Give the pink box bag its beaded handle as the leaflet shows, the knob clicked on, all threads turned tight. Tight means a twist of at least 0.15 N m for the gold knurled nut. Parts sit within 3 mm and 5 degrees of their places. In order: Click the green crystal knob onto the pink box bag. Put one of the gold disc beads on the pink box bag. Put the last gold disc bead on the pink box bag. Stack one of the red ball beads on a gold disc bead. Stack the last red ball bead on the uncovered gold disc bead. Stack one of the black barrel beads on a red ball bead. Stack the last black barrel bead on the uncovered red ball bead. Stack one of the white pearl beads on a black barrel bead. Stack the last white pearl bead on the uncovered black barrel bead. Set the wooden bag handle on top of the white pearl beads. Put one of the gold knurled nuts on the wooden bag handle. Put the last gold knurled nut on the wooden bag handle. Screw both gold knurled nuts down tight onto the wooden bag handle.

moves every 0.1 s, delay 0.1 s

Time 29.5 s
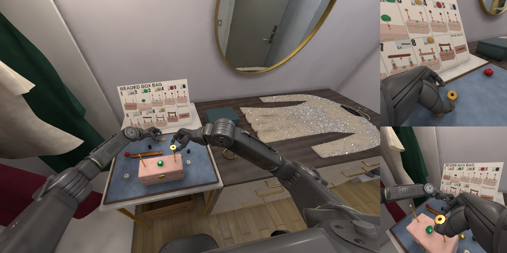C545 R484600321435569469457500590012t513522605i512556605m505537555r492535549l482534545e588601288 L455647372563578500501500400024t512486604i513435605m505464562r492466555l482468550e415594278

R500506499 L508508499t500498500i499502500
R500509499 L506506498t500495500i499504500
R500513499 L504504499
R500520499 L503502498t500496500i500504500
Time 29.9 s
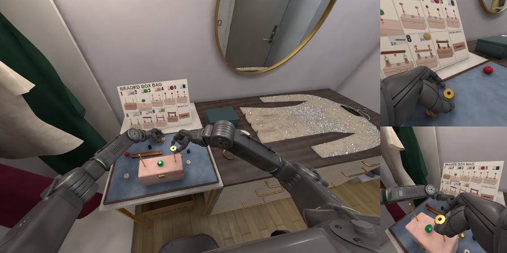C545 R484603321435569469457500590012t513522605i512556605m505537555r492535549l482534545e588602287 L457650372563578500501500400020t512484604i512437605m505464562r492466555l482468550e417595278

R500526499 Lt500496500i500504500
R500532499
R500534499 L501500499t500496500i500503500
R501534499 Lt499495500i500504500
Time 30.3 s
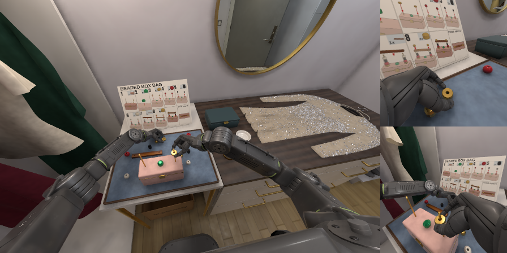C545 R484612321435569469457500590012t513522605i512556605m505537555r492535549l482534545e589605283 L457650372563578500501500400017t513482605i512441605m505464562r492466555l482468550e418595279

R501532499t500506499i501495499m500500501
R500527499t500502500i500498500 Lt499494500i500504501
R500521500t500499500i500501500m500500499 Lt500493499i501504500
R500513500t500498500i500501500m500500499 Lt499497499i500501500
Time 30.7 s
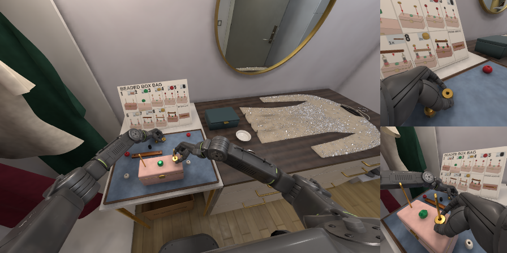C545 R484623321435569469457500590013t513521605i512557606m505537556r492535549l482534545e589607279 L457650372563578500501500400013t513480605i512444606m506464562r492466555l482468550e418595279

Rt500498500i500502500 Lt500494498i501505498
Rt500498500i500502500 Lt500489497i501510497m500500498r500500498l500499499
Rt500495500i500505500m500500502r500500501l500500501 Lt501486496i502512496m500500497l501500498
Rt500493500i500507500m500500504r500500502l500499502 Lr500500498l501500498
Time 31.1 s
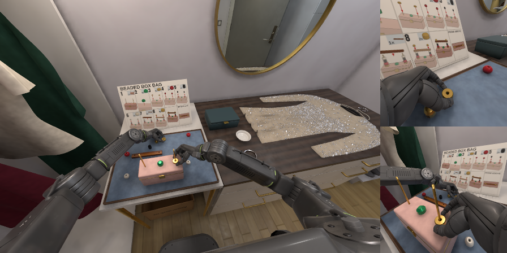C545 R484625321435569469457500590016t513519605i512559606m505537555r492535549l482534545e589608279 L457650372563578500501500400012t513479604i513445605m506464561r492466554l482467549e418595279

Rt500495500m500500505r500500503l501499502 Lt500489498i501510498m500500497r500500498l501500498
Rm500500505r500500503l501499502 Lt500488497i501511497r500500498l501500498
Rl501499502 Lt500487497m500500497r500500498l500500498
Rm500500502r500500502 Lr500500498l500500498
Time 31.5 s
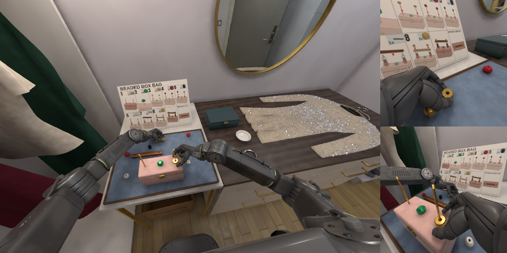C545 R484625321435569469457500590025t513513605i512566606m505536561r492535553l482532548e589608279 L457650372563578500501500400011t513478604i513445605m506464557r492466551l483467546e418595279

R501499500t500499500i500501500l500500501 L500499498m500500497r500500498l500500498
R504498503500501500500m500500501 L499493495
R509498509500502500500r500499501 L498484489m500500498r500499498l500499499e478492493
R515497515500504500500l500501501 L496471476t501491498i502508498m500499498
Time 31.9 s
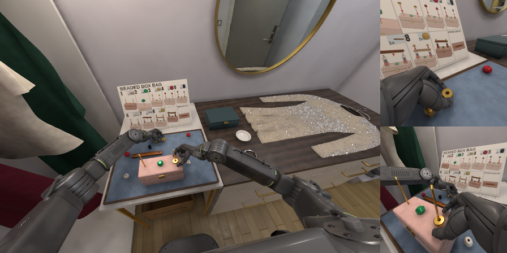C545 R486625322435569470458500591026t513513605i512566606m505536562r492535554l482532549e590607279 L457648371563578500501500400011t513478604i513445605m506464554r492466549l482467544e415594277

R519498521500507501500 L493461463501501500500t501492498i501507498m500499499
R523500530500511501500r500500501 L492455452500502500500t501491498i501509498r500499499l500499500
R524505539500514501500 L493452447500503499500t501490498i501510497
R519514547500518502500 L494450446499503499500t501489498i502511497l500499499
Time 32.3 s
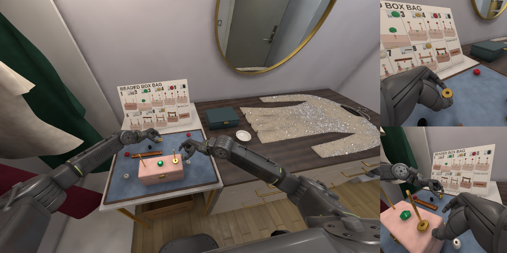C545 R493625332431569477468500595026t513513605i512566606m505536562r492534556l482533550e593605279 L455635358562578500500500400012t513478604i512445605m506463553r492464548l482466544e396587267

R511524551500521502500 L495449448500504499500t501488497i502513496
R505529552500523502500 L496447450
R505529552500524502500 L497447450499504500500
R512524552500524502500 L497447450499504500500i502512497e473470469
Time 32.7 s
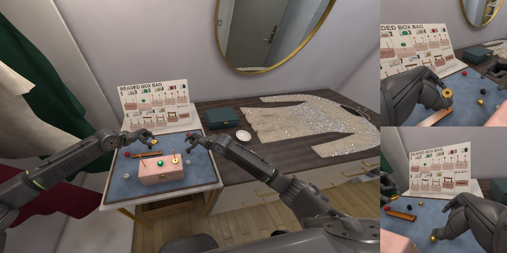C545 R496633351426567494492500600026t513513605i512566606m505536562r492534556l482533550e585611278 L453618340563578499497501400012t513478605i513445605m506463553r492464548l482465543e384579255

R519519554501523502500 L497449449
R521518554501522502500 L496454447500503499500
R518520552501519501500e471504514 L495462446500503499500
R512520542500514501500e474502515 L494476454
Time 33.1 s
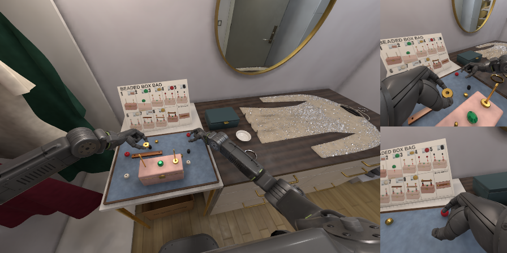C545 R502640370425564513517500599026t513513605i512566606m505536562r492534556l482533550e575614280 L452602323563578497494501400011t513478605i513445605m506463553r492464548l482465543e375569242

R506516530500509500500e479499513 L494488465499502500500
R503510516500505500500 L496496479
hold
R501501501 Lt502492498i501509497m500499499
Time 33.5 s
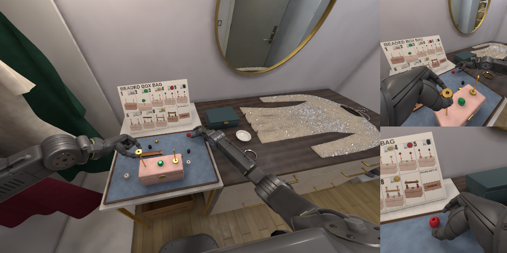C545 R503645378426564519524500597026t513513605i512566606m505536562r492534556l482533550e571614284 L450599314563578496493500400011t513478605i513445605m506463553r492464548l482465543e373565234

Lt502495499i501506498m500500501l500500501
Lr500500501
Lt500494499i501505499m500501502l501500502
Lm500500502r500501502
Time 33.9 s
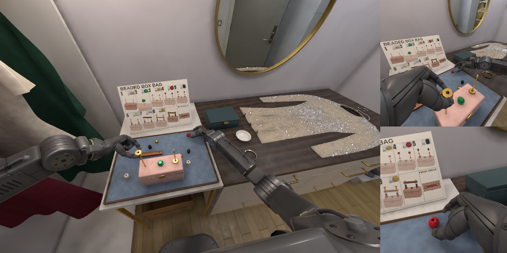C545 R503645378426564519525500597026t513513605i512566606m505536562r492534556l482533550e570614283 L450599314563578495492500400012t514479605i513445605m506463554r492464548l482465544e373565234

hold
hold
R498502499 L500501500501500500500
R495505500 L500503501
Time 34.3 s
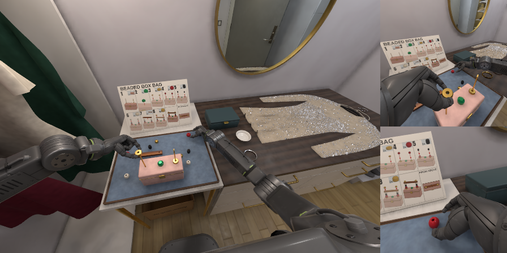C545 R503645378426564519525500597026t513513605i512566606m505536562r492534556l482533550e570614283 L450599314563578495492500400012t513478605i513444605m506463556r492465550l482465545e373565234

R492507501 L499505501502500500500
R491508502 L500505500501500500500
R490508502 L500505499
R491508501t500504500i500496500 L501506499
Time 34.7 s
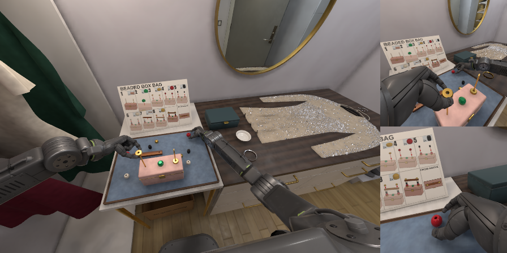C545 R500648379426564519525500597026t513513605i512566606m505536562r492534556l482533550e567614284 L450601314563578496492501400012t513478605i513444605m506463556r492465550l482465545e373566234

R494506501t500506500i500494500 L501509499
R496504500i501494500 L501513499
R498501500t499506500i500493500 L501520499
Rt500505500i500493500 L501526499
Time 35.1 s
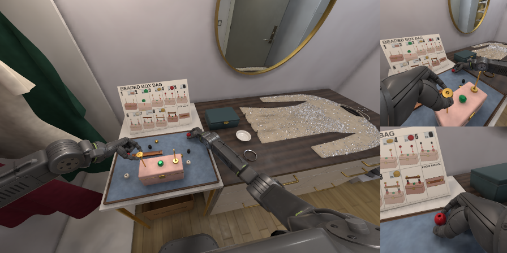C545 R498650380426564519525500597017t513519605i513560606m505536562r492534556l482533550e564614285 L450605315563578496492501400012t513479605i513444605m506463556r492465550l482465545e373567234

Rt500506500i500493500 L501531499
Rt500503499i500496499 L501534499
Rt501508498i501492498m500500499r500500499l500500499 L501534499
Rt501512496i502488496m500500497r500500497l500500498 L501532499t500496499i500505499
